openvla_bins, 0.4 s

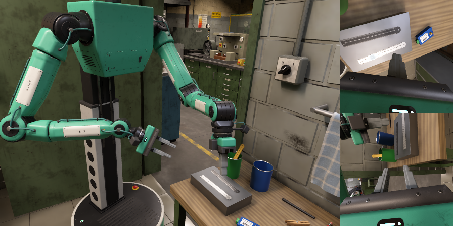R 2 146 883, 89 43 10, -43 90 -8, 32. L 185 202 791, 3 100 2, 14 2 -99, 0. Base. Camera 578, 3 -93 -35

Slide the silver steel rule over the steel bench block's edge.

147 158 145 158 126 125 75 131 164 121 121 108 122 0 128 128 128
